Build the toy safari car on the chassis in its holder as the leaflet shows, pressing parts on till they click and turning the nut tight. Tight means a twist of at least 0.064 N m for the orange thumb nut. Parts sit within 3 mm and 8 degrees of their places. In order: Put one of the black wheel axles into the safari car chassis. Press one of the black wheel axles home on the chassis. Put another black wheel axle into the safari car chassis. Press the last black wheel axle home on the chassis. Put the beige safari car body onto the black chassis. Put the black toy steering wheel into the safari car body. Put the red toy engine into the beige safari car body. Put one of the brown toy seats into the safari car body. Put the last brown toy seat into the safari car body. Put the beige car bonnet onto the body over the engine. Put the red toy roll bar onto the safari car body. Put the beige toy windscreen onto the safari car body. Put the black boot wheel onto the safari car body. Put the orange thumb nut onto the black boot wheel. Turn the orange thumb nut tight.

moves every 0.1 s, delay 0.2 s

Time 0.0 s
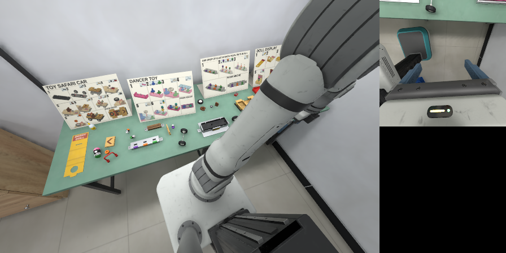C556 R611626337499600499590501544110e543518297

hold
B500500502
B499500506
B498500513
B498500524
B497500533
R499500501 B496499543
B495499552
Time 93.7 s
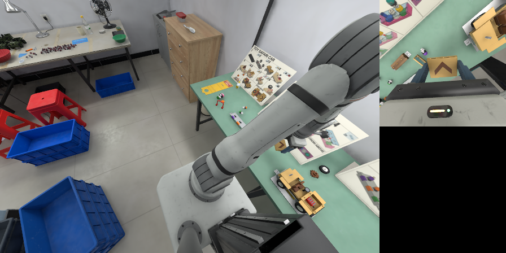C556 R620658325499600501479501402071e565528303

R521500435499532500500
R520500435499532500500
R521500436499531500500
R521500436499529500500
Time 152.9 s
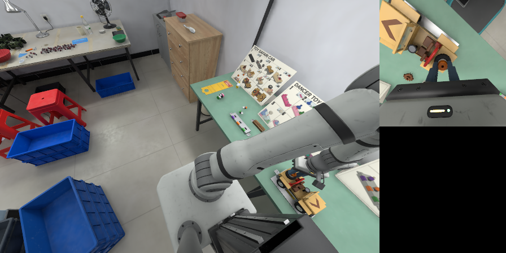C556 R626668294500600500413500549023e575532288

R500500500500536500509
R500500500500515500500
hold
hold
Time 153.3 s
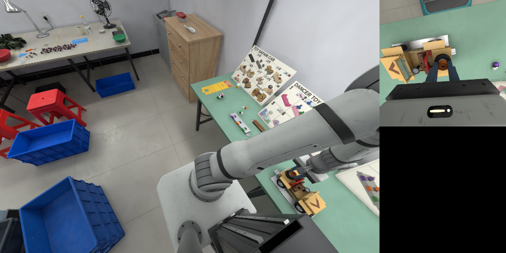C556 R627668294500600500464500593024e575532288

hold
R500500500500477500500
R500500500500453500500
R500500500500441500500
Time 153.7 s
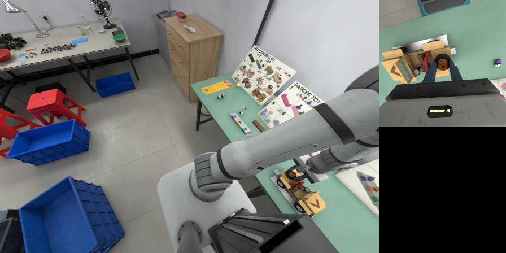C556 R627669294500600500467500595032e575532288

R500500500500441500500
R500500500500441500500
R500500500500440499500
R500500500500440499500
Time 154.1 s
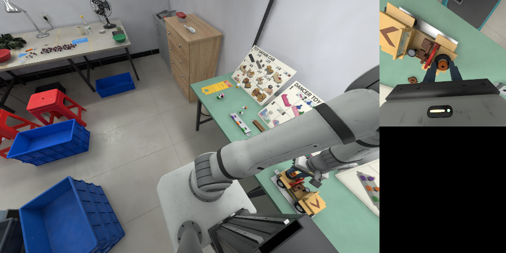C556 R627669294500600500409500542032e575532288

R500499500499440500500
R500499500499441500500
R500500500500441500500
R500500500500440500500
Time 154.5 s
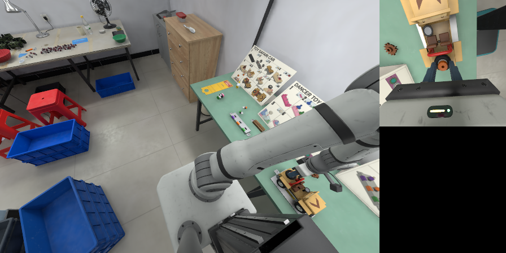C556 R627668294500600500408500460032e575532288

R500500500500440500500
R500500501499440500500
R500500500499441500500
R500500500499441500500
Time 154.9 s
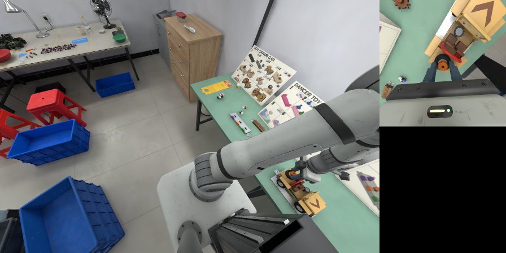C556 R627669294500600500468500405032e575532288

R500500500500441500500
R500500500500440500500
R500500500500440500500
R500500500499440500500
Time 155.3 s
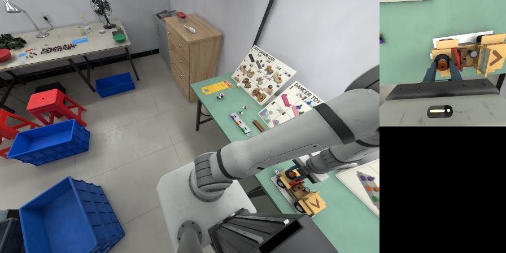C556 R627669294500600500549500413032e575532288

R500500500499441500500
R500499500500441500500
R500499500500440500500
R500500500500440499500
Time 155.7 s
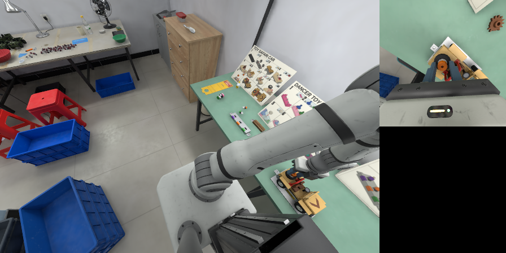C556 R627669294500600500595500468032e575532288

R499500500500440499500
R499500500499441500500
R500500500499441500500
R501500501500441500500
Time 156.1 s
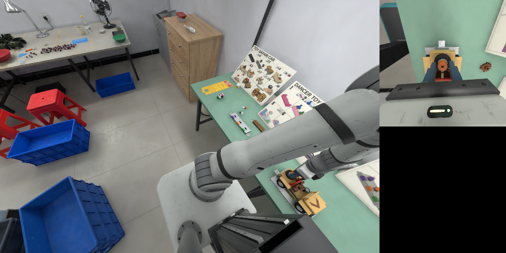C556 R626669294500600500581500558032e575532288

R500500500500444500468
R500499500500463500500
hold
R500500500
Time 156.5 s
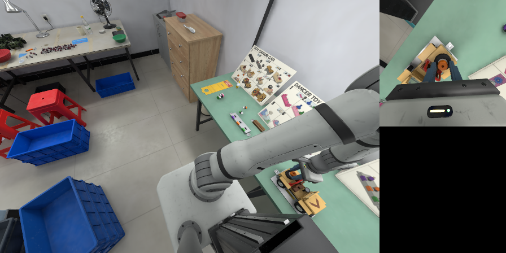C556 R627669294500600500523500597032e575532288

hold
hold
hold
hold
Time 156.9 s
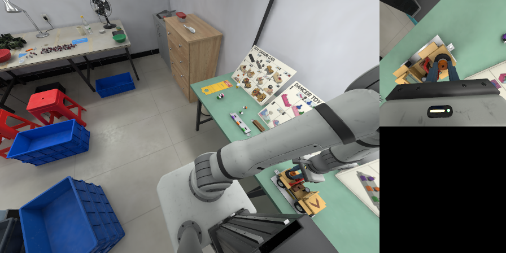C556 R627668294500600500510500599024e575532288

R500500500500523500500
R500500500500546500500
R500500500500558500500
R500500500500559500500
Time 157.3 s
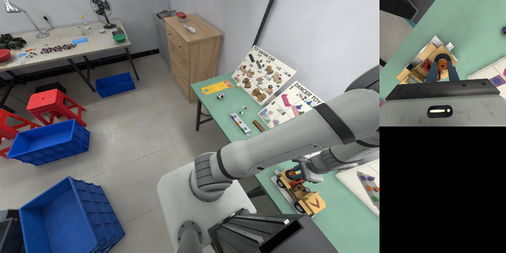C556 R627668294500600500521500598024e575532288

R500500500500560500500
R500500500501560500500
R500500501501560500500
R500500501501560500500
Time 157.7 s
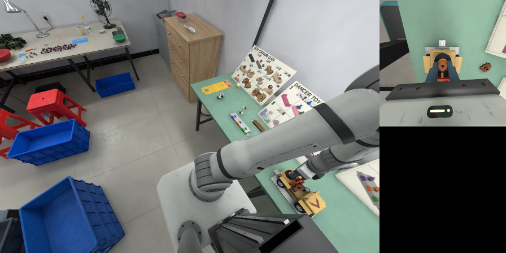C556 R627668294500600500591500542024e575532288

R500500501500559500500
R501500500501559500500
R501500500501560500500
R501500500501560500500
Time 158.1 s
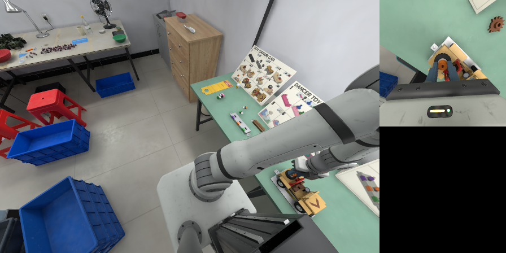C556 R626668294500600500592500461024e575532288

R501501500500560500500
R501501500500560500500
R501500500501559500500
R501500500501559500500
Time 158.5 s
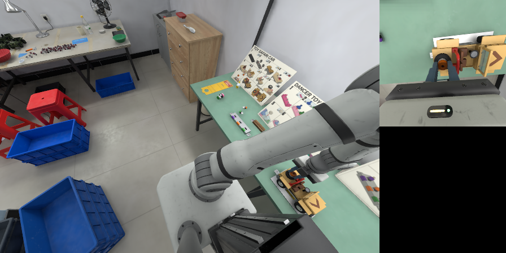C556 R627669294500600500532500405024e576532288

R501500500501560500500
R501501500501560500500
R501501499501560499500
R501500499500560499500
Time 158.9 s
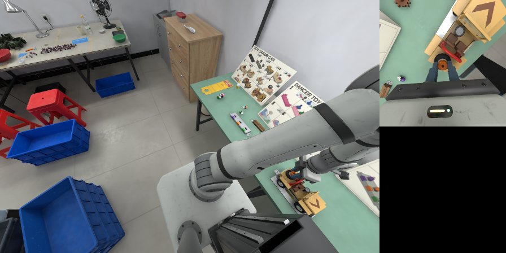C556 R626668294499600500461500408024e575532288

R501500499500560500500
R501500499500559500500
R500500499500559499500
R500500499500560499500
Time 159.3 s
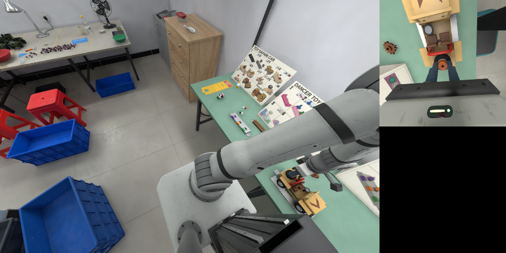C556 R627669294499600500402499478024e575532288

R500500499501560500500
R500501499501560500500
R500501499500559500500
R500500499500555500510
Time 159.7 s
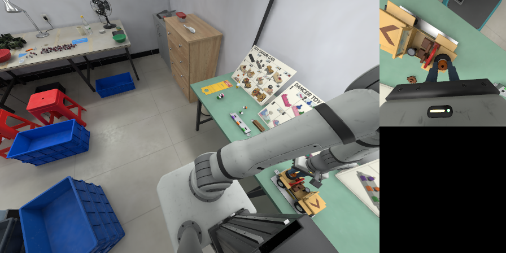C556 R627669294500600500419500558024e575532288

R500500500500536500508
R500500500500515500500
hold
hold
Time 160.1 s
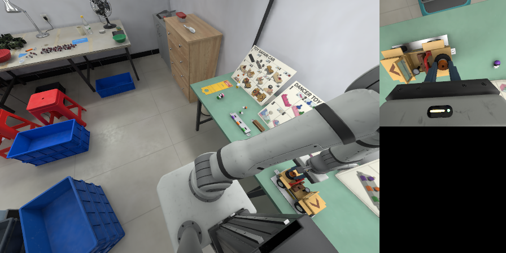C556 R627669294500600500468500595032e575532288

hold
R500500500
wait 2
R500500500500477500500
R500500500500454500500
R500500500499442500500
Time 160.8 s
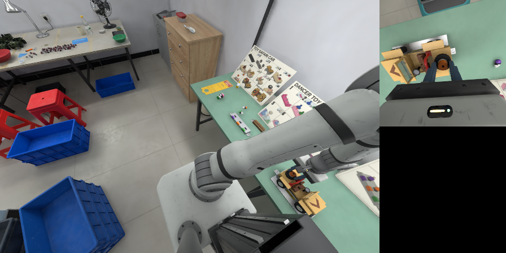C556 R627669294500600500469500595032e575532288

R500500500499441500500
R500500501500440500500
R500500500500440500500
R500500500500440500500
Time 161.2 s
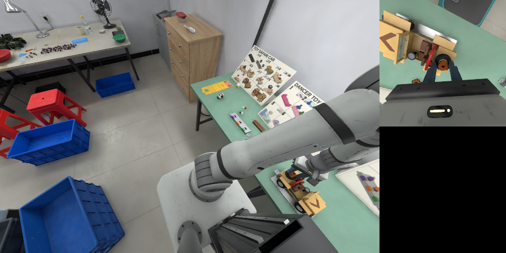C556 R627669294500600500420500560032e575532288

R500499500500441500500
R500499500500441500500
R500500500500441500500
R500500500500440500500
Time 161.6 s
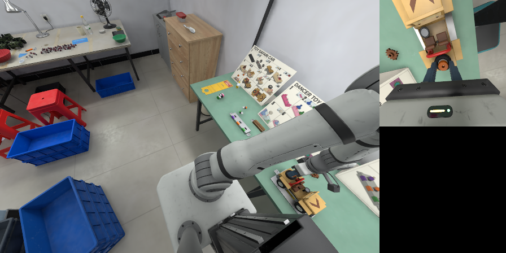C556 R627669294500600500402500480032e576532288

R500500500499440500500
R500500500499440499500
R499500500500441500500
R500500500500441500500
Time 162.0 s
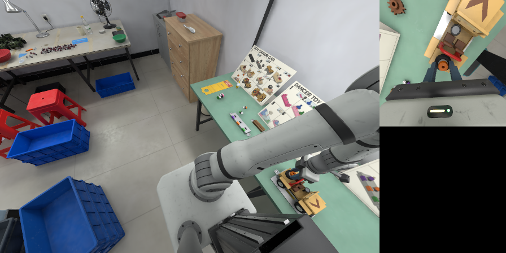C556 R627669294500600500459500409032e575532288

R500500500500440500500
R500500500499440500500
R500500500499440500500
R500500500500441500500
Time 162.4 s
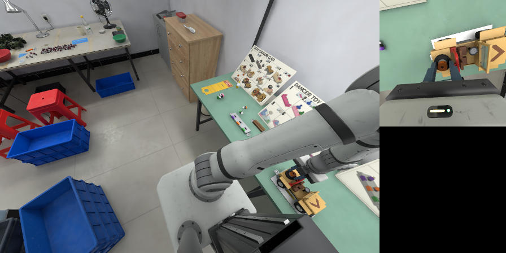C556 R627669294500600500540500408032e575532288

R500500500500441500500
R500499500500441500500
R500499501499440499500
R500500500500440499500
